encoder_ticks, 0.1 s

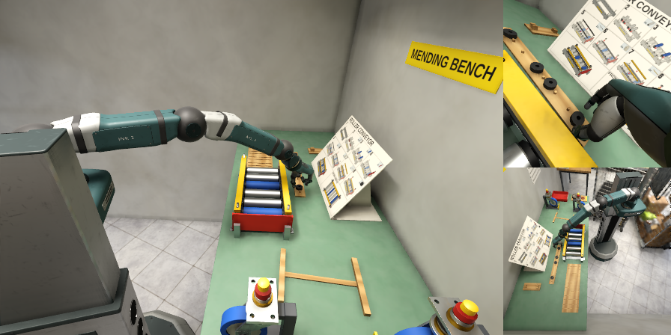R joints 77 83 38 21 15, 261 -765 40, 16 -1 -99, 2 -100 1, 26, tips 16 19 124, 16 75 125, 6 44 74. Torso joints 750. Base. Camera -549 -340 654, 83 -21 -52, -23 -97 2
2924,2991,2476,2283,2219,26,16,19,124,16,75,125,6,44,74,750,0,0,2048

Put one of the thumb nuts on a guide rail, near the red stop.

2922,3022,2439,2290,2216,20,16,25,124,16,71,125,6,44,75,750,0,0,2048
